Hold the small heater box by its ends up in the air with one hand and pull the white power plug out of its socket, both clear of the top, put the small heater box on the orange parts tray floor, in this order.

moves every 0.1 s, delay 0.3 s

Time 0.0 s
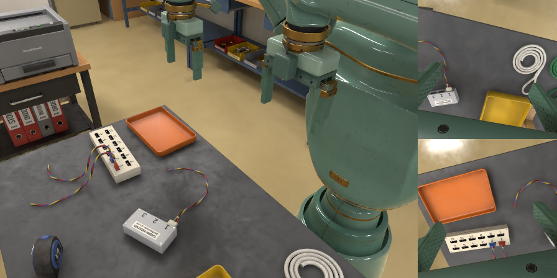C538 R485589434500600501559501419110e521529496 L537579371500600500558500419110e591537323

hold
R500499501
R499498503499500500500
R497497508498500500500 L501499500
R495495513497500501500
R494494517495500501500 L501499501
R493495521494500500500
R492496525493500500500e506518527
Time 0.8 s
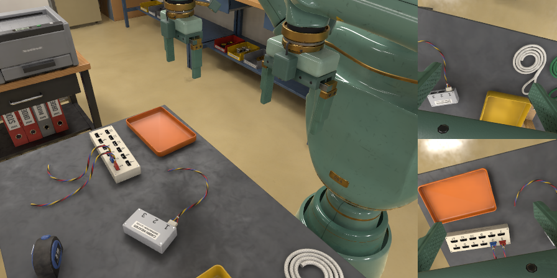C538 R483588437500600499559499419110e522531500 L537579370500600500558500419110e591537323

R492498527491499500500e507523529
R493501526490497500500e505530530
R493505524489495500500e502537528
R493509521488492499500e499542525
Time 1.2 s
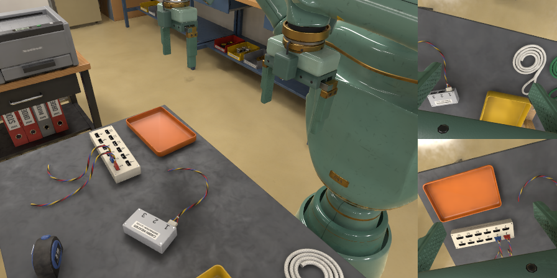C538 R480586446500599488559491420110e524539512 L537579371500600500558500419110e591537323

R494513515488490499500
R496517506487488500500
R497519496487485501500e485554505
R496519485488481502500e479553495
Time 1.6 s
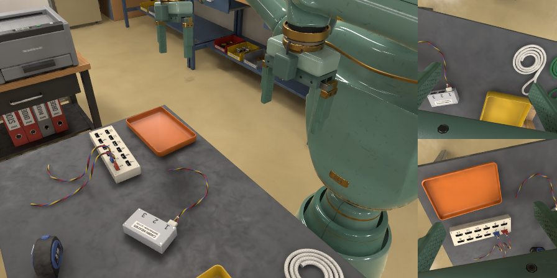C538 R477589456503595470566476429110e524558523 L537579371500600500558500419110e591537323

R498517473488478503500e475548485
R500513462489476505500e471543475
R502508454490474507500e468536466
R504503448493476506500e467526459
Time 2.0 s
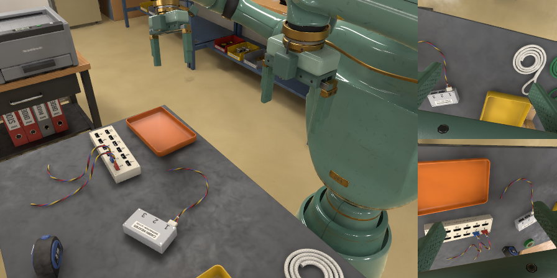C538 R475597452511588453582465454110e516581522 L537579371500600500558500419110e591537323

R505504447499485501500e470513457
R506506451505496495500e474501458
R506507457509502493500e478493461
R505506461512504495500e482487463
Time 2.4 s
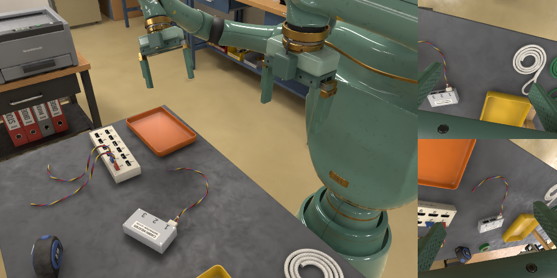C538 R476600431523583449594468490110e501592504 L537579371500600500558500419110e591537323

R505503464514505498500e485481464
R505501468515506501500e488477466
R504499473515507503500e491475468
R501497477514508505500e494475470
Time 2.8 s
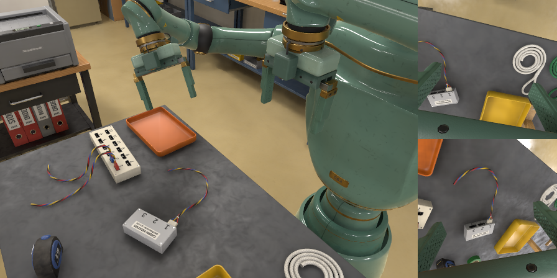C538 R478603412529588462592463484110e493586487 L537579371500600499558500419110e591537323

R500495482513508507500e498473476
R499494486512508508500e500472478
R497493490510508509500e502474483
R496493493509507508500e503477485
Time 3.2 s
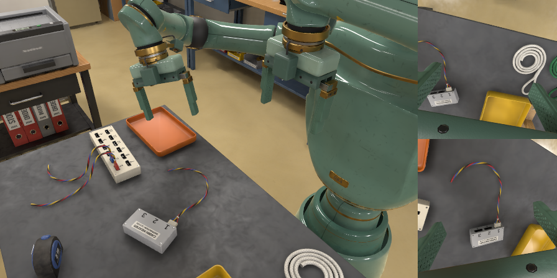C538 R479603400521596481591474468110e490575474 L537579371500600500558500419110e591537323

R495493496508506507500e503481486
R496494498506505507500e503485490
R497495498504504505500e503488494
R499495499502503504500
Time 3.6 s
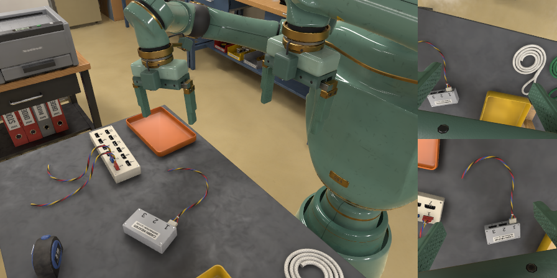C538 R478600396507600494589491455110e491565466 L537579371500600500558500419110e590537323

R500498500
hold
hold
hold
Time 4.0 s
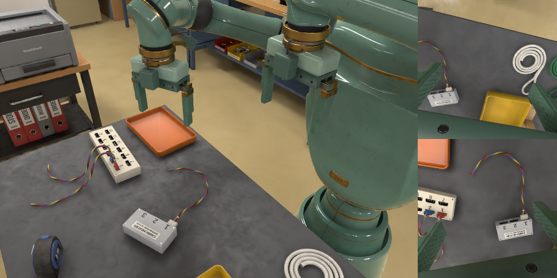C538 R476598395500600500586500450110e492561464 L537579371500600500558500419110e591537323

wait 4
R499503490
R496508478501500500500
R494513467
R492516462500500500500
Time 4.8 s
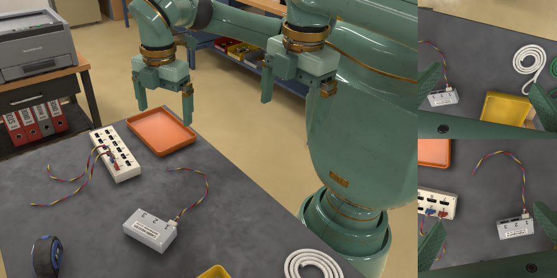C538 R476598395500600499586500450110e492561463 L537579371500600500558500419110e591537323

R492517459
R492518457
R492521457
R492524459
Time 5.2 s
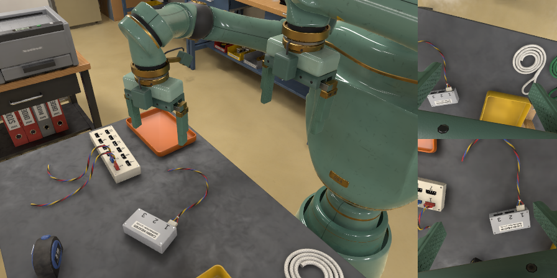C538 R473604380501600501586500450110e493565446 L537579371500600500558500419110e591537323

R493530466
R495536474
R497537485
R499535494
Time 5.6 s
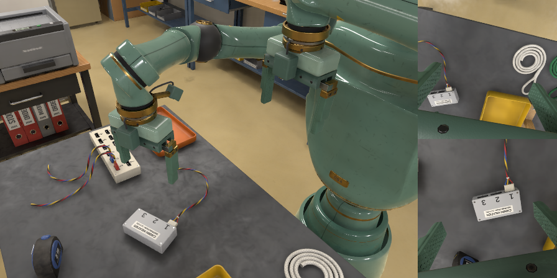C538 R470614362501600501586499450110e499572426 L537579370500600500558500419110e591537323

R499528499
R499521501
R500511500
R501503500
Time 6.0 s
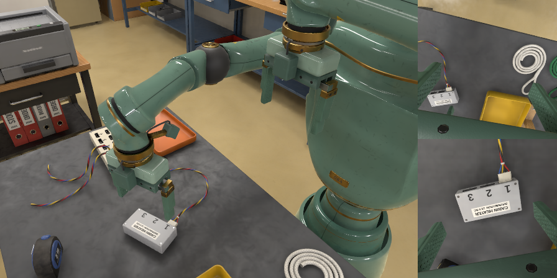C538 R468630357500600501587500450110e501580421 L537579371500600500558500419110e591537323

R501499500500501500500
hold
hold
R501503499500499500500
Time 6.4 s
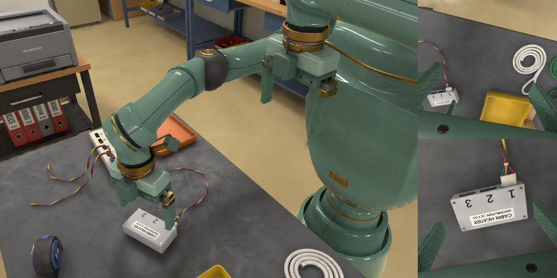C538 R468634357500600500587500450110e501582422 L537579371500600500558500419110e591537323

R501507497
R501508497499499501500
R501508498
R500509500
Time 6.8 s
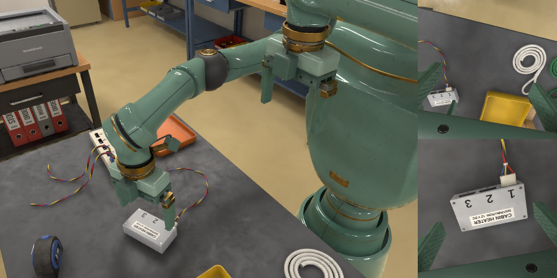C538 R468635357500600500587500450110e501583421 L537579371500600500558500419110e591537323

R501510500
R501511500
R500512500
R500513500
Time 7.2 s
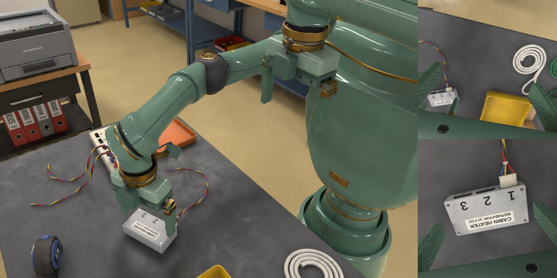C538 R469640356500600500587500451110e501585421 L537579371500600500558500419110e591537323

R501512500
R500509500500500500500
R500507501
hold
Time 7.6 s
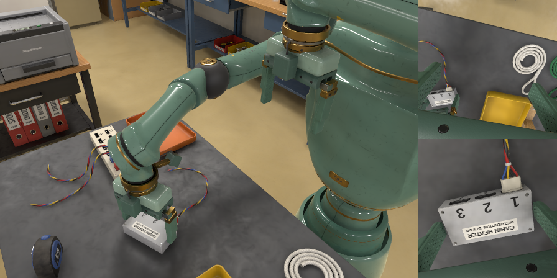C538 R469645356500600500587500451110e502588421 L537579371500600500558500419110e591537323

hold
hold
R501499500500500500460
R501500500500500500460
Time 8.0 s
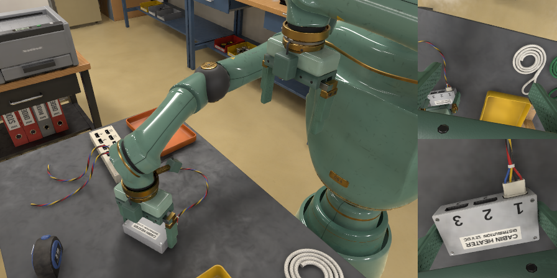C538 R469648356500600500587500451110e502589421 L537579371500600500558500419110e591537323

R500500500500500500460
R500500500500500500490
R500500500500500500490
R501500501500500500490
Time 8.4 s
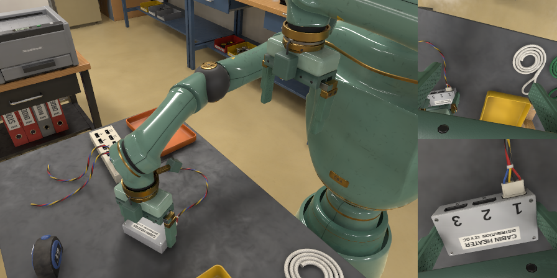C538 R469648356500600500587500451104e502589420 L537579371500600500558500419110e591537323

hold
hold
R500500500
hold
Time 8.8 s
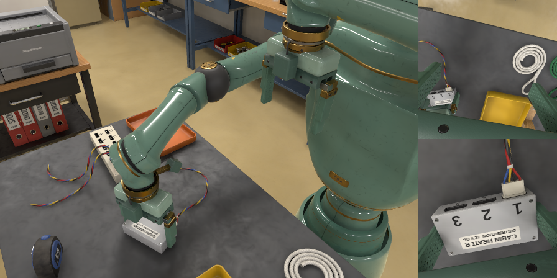C538 R469648356500600500587500451104e502589421 L537579371500600500558500419110e591537323

hold
R500489500500501500500 L497503501497500504460
R500477500500502500500 L493506501494500508460
R501466501500504500500 L490507502492500511460
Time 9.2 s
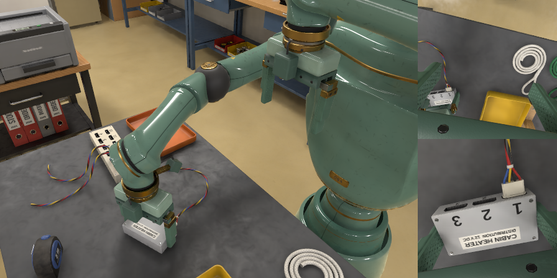C538 R469648356500600500587500451104e502589420 L537579371500600500558500419110e591537323

R502459501500505500500 L488508502491500513476
R504453502500507500500 L487509502490500514500
R507450504501509500500e500470503 L487509502490500515500
R513454508501512499500e497470510 L488508502490500515500
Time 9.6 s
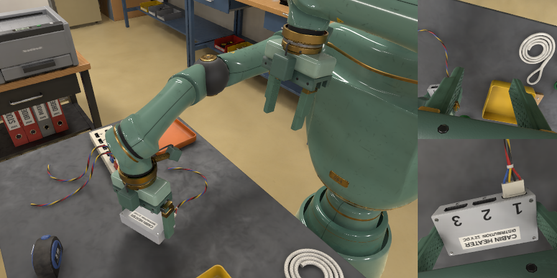C538 R469635356500600499584500446104e501582421 L533582371485598489558500419046e590537324

R519461510501515499500 L488508502489500515500
R518471510501515499500 L487508503489500515500
R514478509500514499500 L487508503489500515500
R510485506500511499500 L488507502490500515500
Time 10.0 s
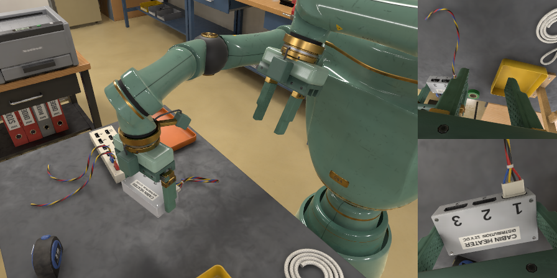C538 R474615358499600500573500432104e500570426 L527587372464589474558500419046e589535327

R508489504500508499500 L488507502490500515500
R504494503501505500500 L487507502490500515500
L486507502489500515500
R501499500 L485508501489500515500
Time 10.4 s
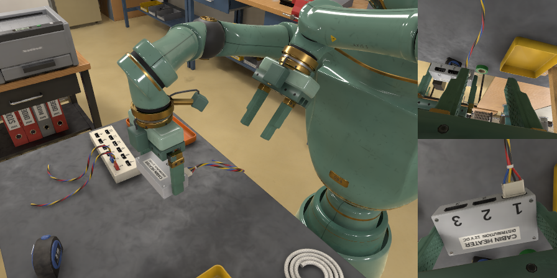C538 R478608361500600500560500420104e499565430 L521590373445574460558500419046e586534333

L485509500489500515500
L482509498489500515500
L479511496490500514500e485509521
L475512490493500510500e485515511
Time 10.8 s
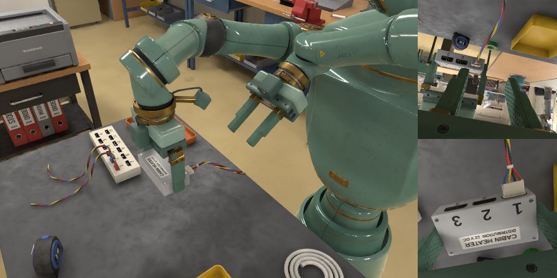C538 R479608361500600501559501419104e499564430 L514594373431552450559500419046e582533342

L473513484496500506500
L477511484
L483508487
L491504493
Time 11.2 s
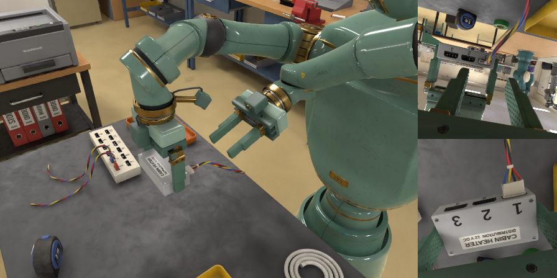C538 R479608361500600501559500419104e499564430 L503599369424535445559500419046e576538348

hold
hold
hold
hold
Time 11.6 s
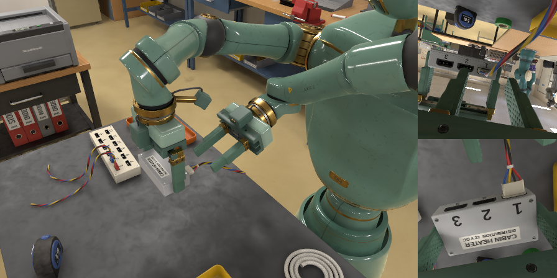C538 R479608361500600501559500419104e499564430 L498602365424535445558500419046e574541346

hold
L501498500
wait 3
L494500498499500500500
L488501496
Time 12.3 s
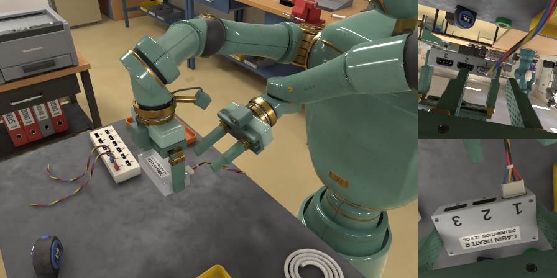C538 R479608361500600501559501419104e499564430 L498601365424535445558501419046e575541346

L487502495499499500500
L488503494
L490503494
L492503494
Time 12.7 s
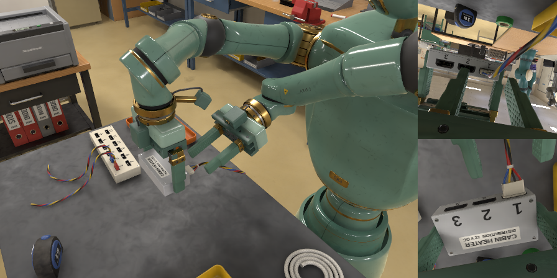C538 R479608361500600501559501419104e499564430 L494602363424534444559500419046e573543347

L495502495
L496501497
L498501499
L500500499
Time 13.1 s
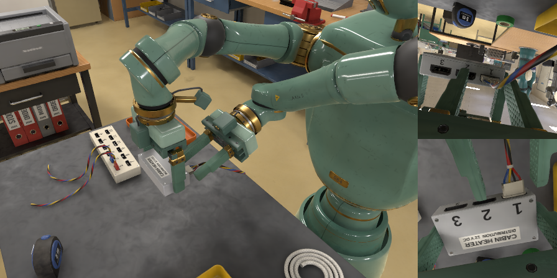C538 R479608361500600501559501419104e499564430 L490604361424534444559499420046e572546346

hold
L500500499500500499460
L500500499500500499460
L500499500500500500474
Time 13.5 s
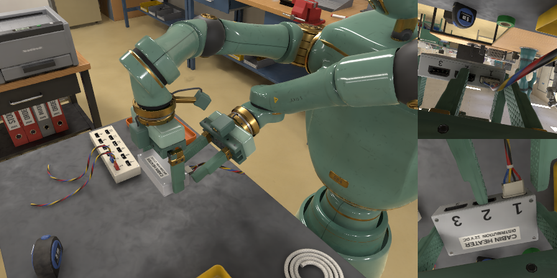C538 R478608361500600501559501419104e499564430 L489604361424534444559500419046e572546345

hold
hold
hold
L502499502
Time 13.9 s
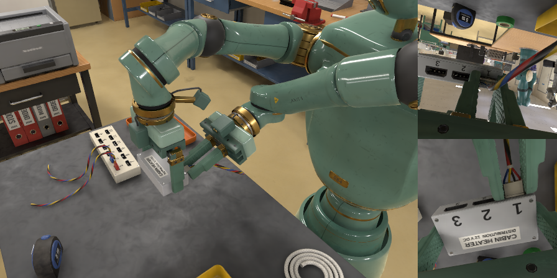C538 R478608362499600501559501419104e499564430 L489604360424534444559499419020e572546345

L504499504
L506499506
L508499508
L510500511
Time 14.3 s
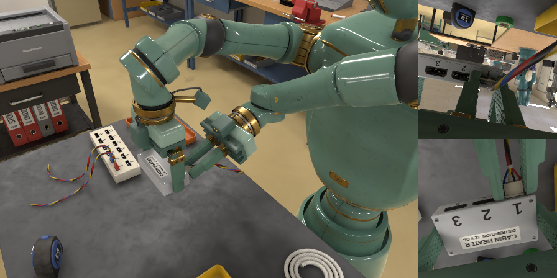C538 R479608362500600501559501420104e499564430 L490604360425534444559499420020e572546345

L513500513
L515500515e501496504
L516499515e501496504
L512498509
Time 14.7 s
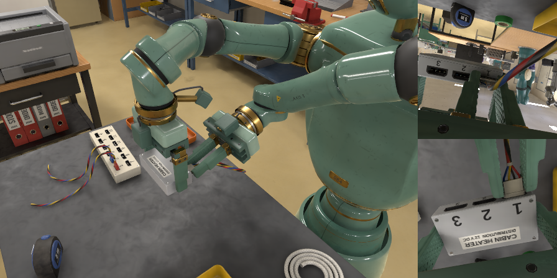C538 R479608362500600501561501421104e499564430 L492604362425534444560499420020e572544347

L509499506
L505500503
hold
hold
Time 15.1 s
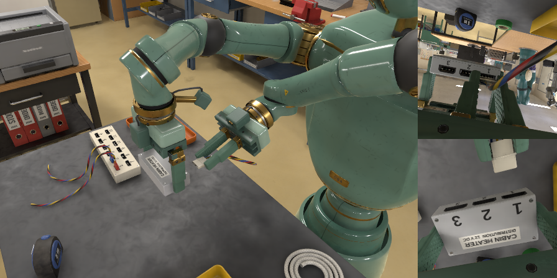C538 R479608361500600501559500419104e499564430 L498604367424534445559499419020e573543348

L501499501
hold
hold
hold
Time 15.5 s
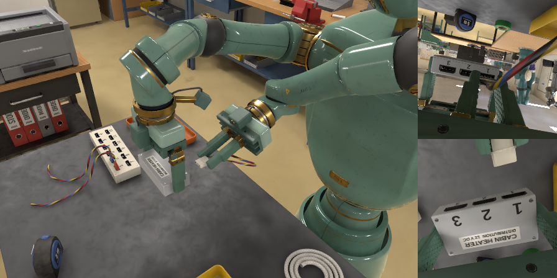C538 R479608361500600501559500419104e499564430 L498604367424534444559499419020e573543349

hold
hold
hold
hold
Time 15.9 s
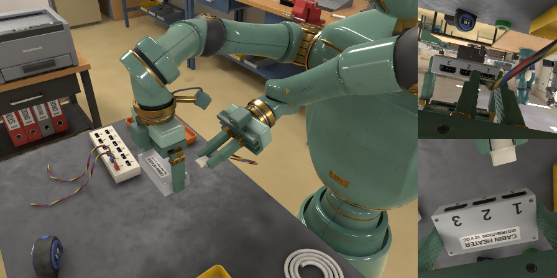C538 R479608361500600501559500419104e499564430 L498604367424534444559499419020e573542349

hold
hold
R492500509 L498507495502500497500
R484501517499500500500 L496515489505500494500
R478503523 L493519484507500492500
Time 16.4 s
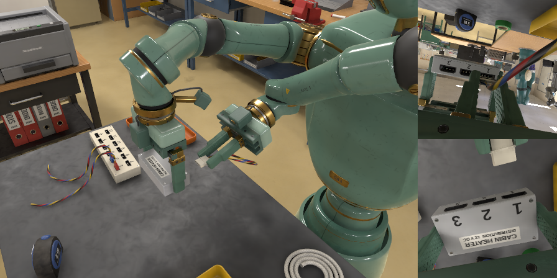C538 R479608361500600501559500419104e499564430 L498604367424534444559499419020e573542349

R474503528 L493522482508500490500
R472503533 L492526480509500488500
R472504537 L492529479509500487500
R476504542500499500500 L491533478509501487500
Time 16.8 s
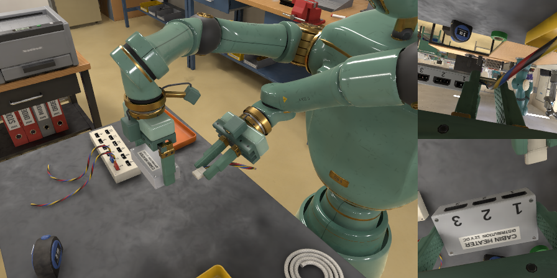C538 R471609369500600500559500419104e495566438 L496611362428546447559500419020e573548340

R482503546 L492535479510501488500
R490503549 L494536484508500491500
R498503550 L497535489505500494500
R503502551 L499531495502500496500e496524496
